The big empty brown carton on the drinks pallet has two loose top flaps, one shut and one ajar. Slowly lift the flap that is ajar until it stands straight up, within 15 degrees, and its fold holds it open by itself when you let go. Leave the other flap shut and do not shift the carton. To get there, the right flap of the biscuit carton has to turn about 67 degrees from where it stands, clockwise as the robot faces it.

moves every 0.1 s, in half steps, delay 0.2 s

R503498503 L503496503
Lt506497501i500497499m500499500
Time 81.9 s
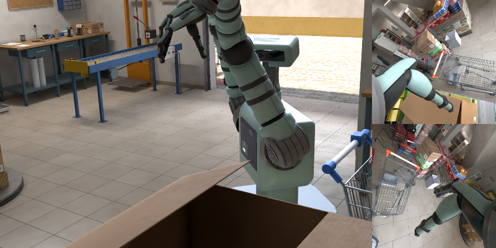C517 R494548626500600500401500484081t513490603i518589604m503590605e530547690 L497548546500600500599500517081t513510603i518411604m503411605e534553598

Lt531478501i501492497m500492499
Lt549452489i503479488m500481496
Lt544430472i504473481m500470487
Lt512423460i504476481m500470483
Lt489442466i502485486m500483489
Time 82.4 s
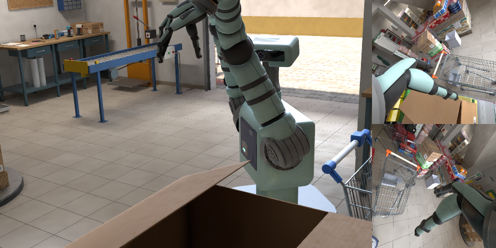C517 R494548626500600500401500483081t513490603i518589604m503590605e530547690 L497548546500600500599500517078t540494605i519404601m503403605e534553598

Lt482466478i501495494m500491492
Lt489487492i500498497m500495495
Lt493495498i500500499
L513504493499502501500i500500499
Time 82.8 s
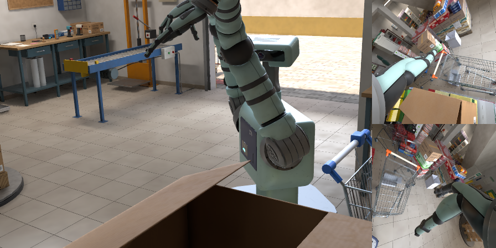C517 R494548626500600500401500483081t513490603i518589604m503590605e530547690 L497548547500600500599500517027t554418565i522380583m503375590e534553598

L527516476497506503500
L543528461499510504500i500499499
L559538449497512506500i500499499
L566542442496512504500t501500500i501497496
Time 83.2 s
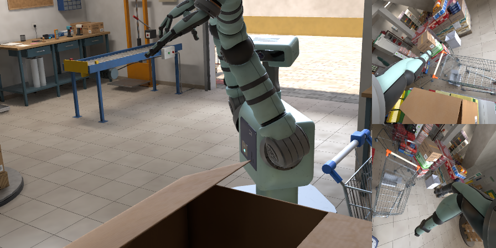C517 R494548626500600500401500483081t513490603i518589604m503590605e530547690 L499550544499600499599501515023t547413562i522383586m503371585e534553598

L568542440496514504500
L565544440496514504500
L563544442496512504500e518490458
L561544442496512504500t499500500e508496451
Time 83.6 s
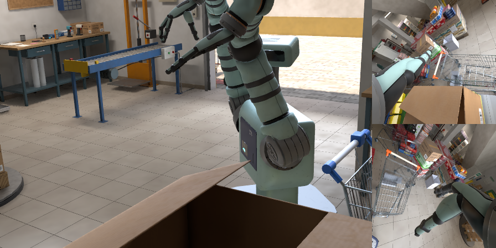C517 R494548626500600500401500483081t513490603i518589604m503590605e530547690 L512559531495600497600505504024t548413562i522382585m503371585e540550594

L559546443496512504500e508498445
L559546443496512504500e518496441
L559548443496514504500e522498437
L559548443496514504500e521504433
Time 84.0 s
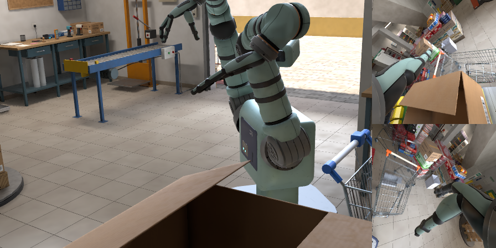C517 R494548626500600500401500483081t513490603i518589604m503590605e530547690 L526570517490599495599510494024t548413562i523382585m503371585e544548584

L558548442496512507500t498499500e521508430
L555550444497512506500t501500500e527512430
L553552446496512504500t501500500e528516428
L551554446494512506500t501500500e530522430
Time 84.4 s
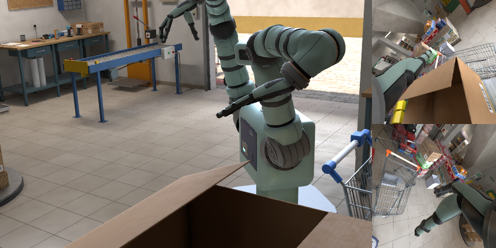C517 R494548626500600500401500483081t513490603i518589604m503590605e530547690 L538582504485599494598514484024t547413562i523382585m503371585e549549568

L548556446494512506500t499500500e528528426
L541562450496512504500e524534430
L531566457496512504500e515538432
L516558468496512504500e508532448
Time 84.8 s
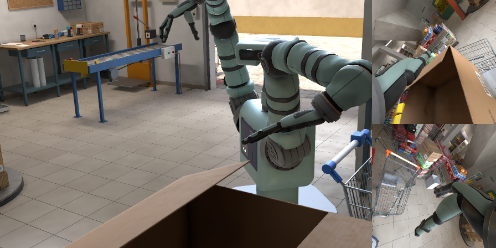C517 R494548626500600500401500483081t513490603i518589604m503590605e530547690 L550594491480598493595518474024t547413562i523382585m503371585e556553552

L500542483496510504500
L492524497496506501500
R498498507
L497496506
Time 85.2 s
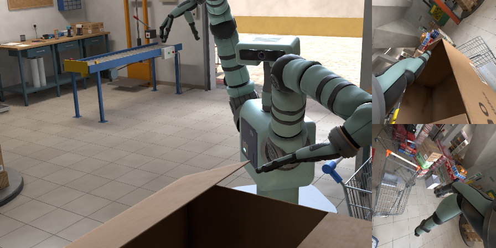C517 R495547626500600500401500483081t513490603i518589604m503590605e530547690 L554608482475597493591521464024t546413562i523382585m503371585e559560541

L500496503500500500500
hold
L501498501
Li500498497
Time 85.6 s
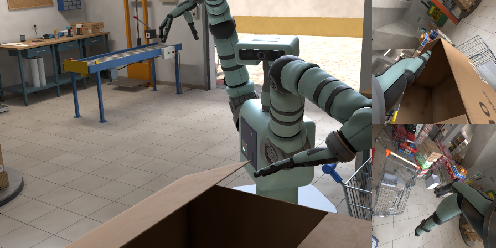C517 R494547627500600500401500483081t513490603i518589604m503590605e530547690 L553609483476597492591520463024t546413562i523382585m503371585e558560541

L496498504
L481504510
L464512515
L453516517
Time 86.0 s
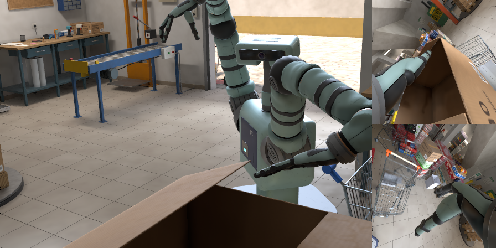C517 R494547626500600500401500483081t513490603i518589604m503590605e530547690 L553609482475597493591520463024t546413562i522382585m503371585e558560541

L450516517
L456514515
L463508513
L473496512
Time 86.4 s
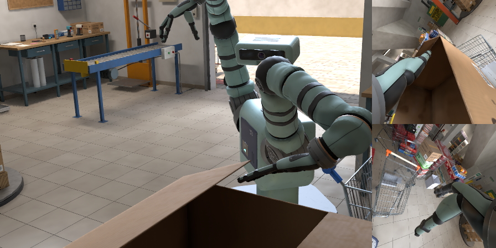C517 R494547626500600500401500483081t513490603i518589604m503590605e530547690 L543613485476597492591520463024t546413562i522382585m503371585e549560543

L479488512
L486478511
L491472511
L493468510m501501500
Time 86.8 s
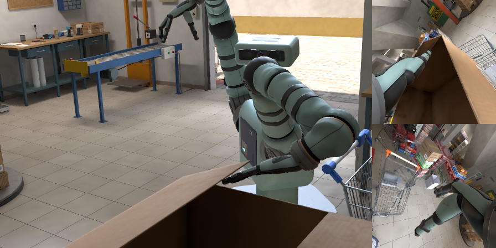C517 R494548626500600500401500483081t513490603i518589604m503590605e530547690 L536614487476597492591520463024t546413562i522382585m503371585e543561545

L491468511
L491470511m501500499
L488470511m500499499
L488468511m500500501
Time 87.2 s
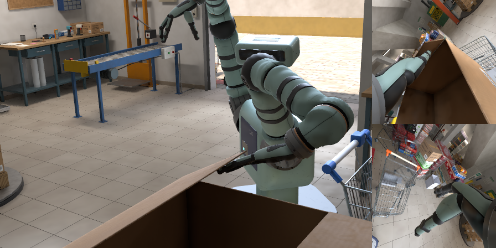C517 R494547626500600500401500483081t513490603i518589604m503590605e530547690 L534608489476597492591520463023t546413562i522382585m504372586e543559548

L487470512m500500501
L486472514m500499499
L487472515
L487472515m499499498
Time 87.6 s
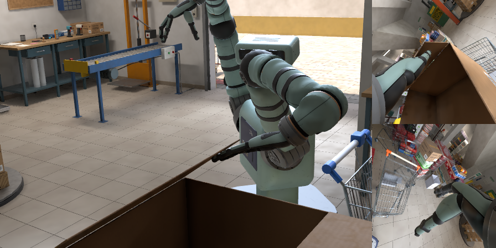C517 R494548626500600500401500483081t513490603i518589604m503590605e530547690 L531602491476597492591520463023t546413562i522382584m504372587e542557552

L484472515m499499498
L483474517i500498497
L483476517
L483476517m500498499
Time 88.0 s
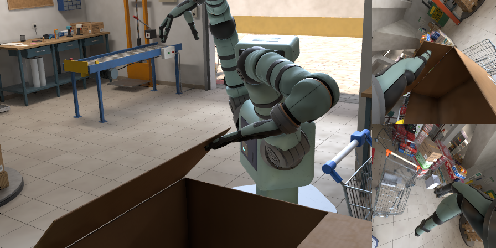C517 R494548626500600500401500483081t513490603i518589604m503590605e530547690 L528596493476597492591520463023t546413562i522382584m504372586e541556555

L481476515
L480478517
L480480519
L480480519m500502501
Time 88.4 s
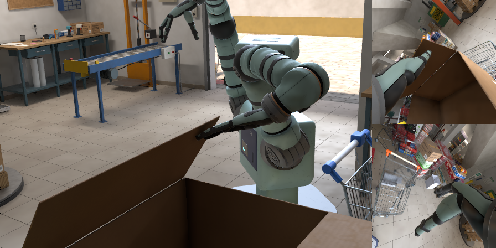C517 R494548626500600500401500483081t513490603i518589604m503590605e530547690 L523592496476597492591520463024t546413562i522382584m503370585e539555558

L480482519m500502501
L478482521m500501500
L477484519m501498497
L477486519m501499498
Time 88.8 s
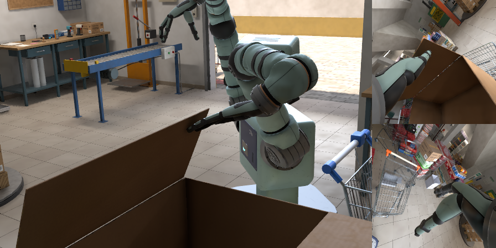C517 R494548626500600500401500483081t513490603i518589604m503590605e530547690 L519588500476597492591520463023t546413562i522382584m503373587e536555562

L478486521m501499499
L478488521m500499499
L478488521m500498498
L480490519m500499499
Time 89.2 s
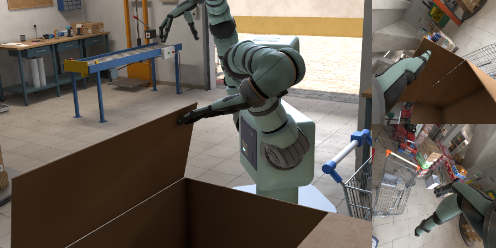C517 R494548626500600500401500483081t513490603i518589604m503590605e530547690 L513586504476597492591520463023t546413562i522382584m504373586e532555566

L481492518m500499499
L484494515m500499499
L487494512m500499500
hold
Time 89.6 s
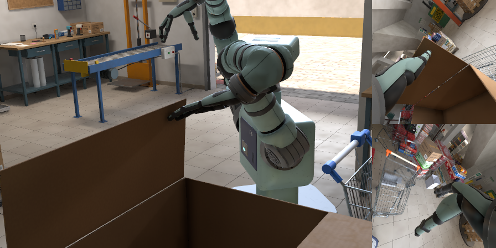C517 R494548626500600500401500483081t513490603i518589604m503590605e530547690 L508584507476597492591520463024t546413562i522382584m504372585e529556569

L500496506m500499500
Lm500499499
hold
Lm500501500
